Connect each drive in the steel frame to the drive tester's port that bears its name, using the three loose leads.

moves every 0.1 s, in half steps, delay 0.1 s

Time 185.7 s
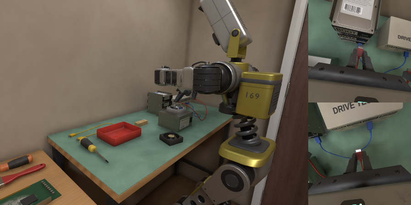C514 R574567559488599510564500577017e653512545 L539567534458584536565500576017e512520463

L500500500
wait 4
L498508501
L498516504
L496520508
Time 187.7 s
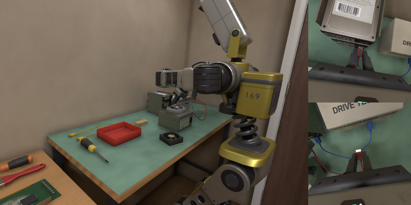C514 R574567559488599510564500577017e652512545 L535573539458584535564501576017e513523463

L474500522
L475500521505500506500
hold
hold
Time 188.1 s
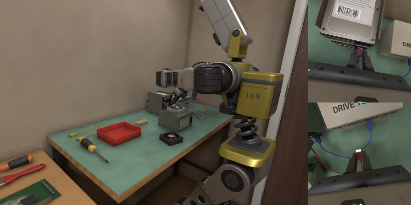C514 R574567558488599510564500577017e653512545 L534573540457583535564501576017e513523463

L482500515505500503500
L483500514
L491500508504500502500
L498500501500500500500
L502500499
L503500497500500500517
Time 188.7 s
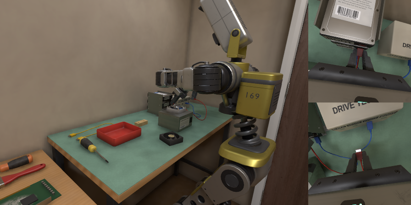C514 R574567559488599510564500577017e652512545 L534573540458584535564501577017e513523463

hold
hold
hold
L500498500
L500490500
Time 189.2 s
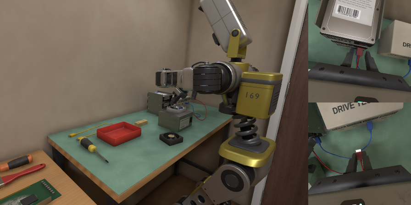C514 R574567559488599510564500577017e652512545 L534573539458584535564501577034e513523463

L500476497502500499500
R499502498 L501460486
R496504495 L500448472
R486512483 L490448448
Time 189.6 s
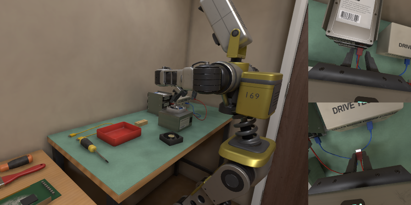C514 R574567559488599510564500577017e652512545 L534568538458584536564500577034e511520463

R476520471 L479456429
R471528465 L477476438499500498500
R471534465 L484494462
R479532475 L492504481
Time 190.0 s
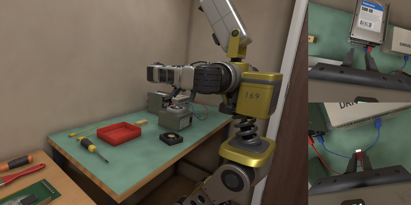C514 R569571553488599510564500577017e648513547 L531559526458584536564499577034e501516456

R488524486500500500500 L498504491
R495512494
hold
L500500500
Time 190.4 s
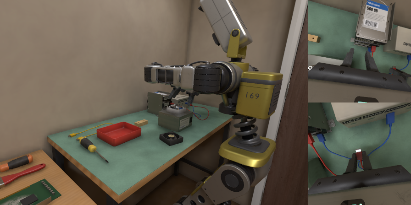C514 R566576550488599510564500577017e644515548 L530559523459584535564499577034e499517455

hold
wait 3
R495508507
R487514516
R475518523
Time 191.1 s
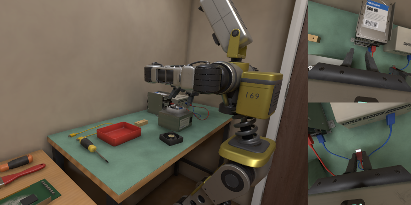C514 R566578551488599510564500577017e644515549 L530559523459584535564500577034e499517455

R469518528500498500500
R469514528
R472508526e471498506
R477504519e475492505
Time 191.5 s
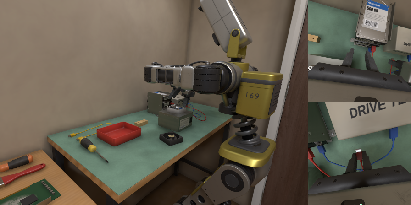C514 R559581557488599509563500577017e638516550 L530559523458584535564500577034e499517455

R480500514e484496503
R486500512
R489500509
R489500509
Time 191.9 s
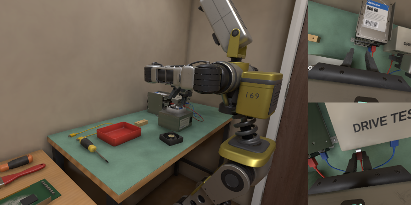C514 R555581560488599510563500577017e633515551 L530559523459584535564500577034e499517455

R491500508
R491500508501500502500
R491500508
R489498509503500503500
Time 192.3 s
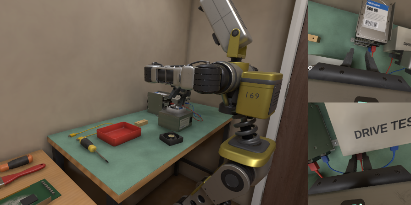C514 R554581561488599510563500577017e631516551 L530559523459584535564500577034e499517455

R485498513
R480498517504500505500
R477498519505500506500
hold
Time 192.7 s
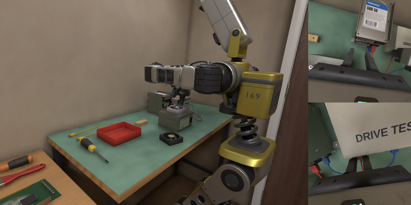C514 R552581563488599510563500577017e630516551 L530559523458584535564500577034e499517455

hold
hold
R494500508503500503500
R500500503501500502500
R503500500500500500500
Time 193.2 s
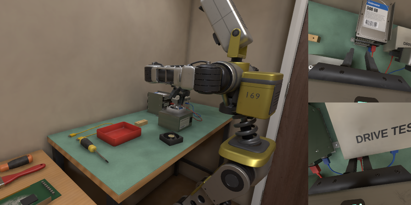C514 R552581563488599510563500577017e630516551 L530559523458584535564500577034e499517455

R502500499500500500517
hold
R502500499
hold
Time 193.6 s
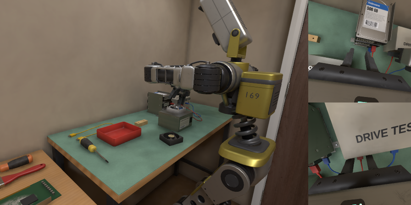C514 R552581562488599510563500577034e630516551 L530559523459584535564500577034e499517455

R500498500 L500498500
R502488499 L500492500
R502472496 L496480498
R500450484501498502500 L488464495
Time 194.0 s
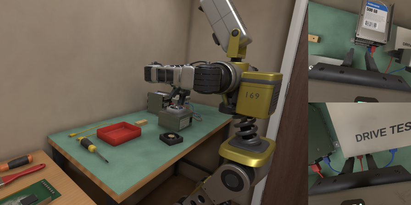C514 R553580562488599510563500577034e630516551 L530558523459584535564500577034e499516455

R494432474501492502500 L475452492500496500500
R475418458505474509500 L452442486501492502500e478448477
R455412446510456515518e492468499 L427440478500488503510e465444461
R437418438510448518500 L409442472500486500500
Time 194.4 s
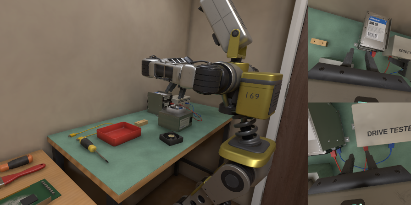C514 R549564555481598511552500585034e631512551 L522547521456583534561500579034e496509452

R424428433507446520500 L398450468500486500500
R417442431505446522500 L391458466500484500500
R414448431502446522500 L390464465500484500500
R422460438501450520500 L399470467500486503500
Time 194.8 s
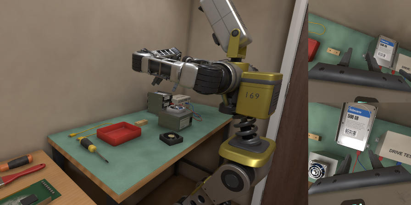C514 R532549541463593505514500599052e624506551 L499536514453584529552500586044e486503440

R435470447500458518500 L414478472500490503500
R454480460499468514500 L438486482500492500500
R468486474498478510500e483498498 L459492488500494500500
R484496487499488506500 L479496494
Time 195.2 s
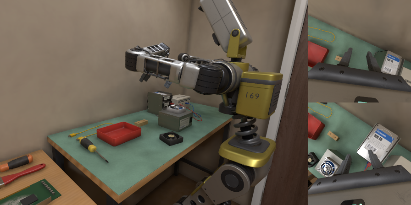C514 R519543530453588493484500599052e615507551 L482532508451583525545500589044e481502431

R495498497500496503500 L493500498
hold
R500500500
L500500500500498500500
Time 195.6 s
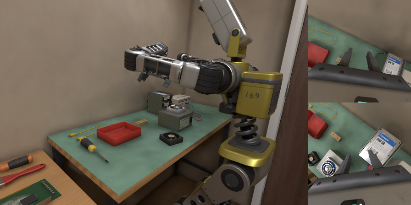C514 R518542529452587491481500598052e614506551 L480532508450583525545500589044e480502429

B496500506
B489500517
B481500530
B474499542
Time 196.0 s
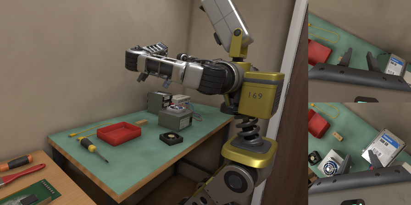C514 R517543525452587489478500597052e613506550 L480532502449583522541500591044e482502426

R500500497 L500498497 B468498552
B462498560
R500500497 L500498497 B458498567
B455497573
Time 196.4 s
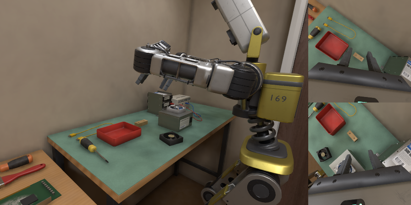C514 R513543501455587481462500592052e604506543 L481532473446583514525500597044e494502400

B453496576
B453496576
R500498500 B454497575
L500502500 B456497572
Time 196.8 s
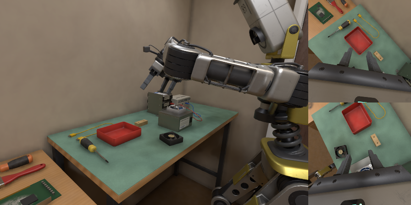C514 R515543472459587473444500583052e594506530 L488531438445583503506500600044e519502366

B459497567
B463498559
R500500503 L500500503 B469499550
B476499540
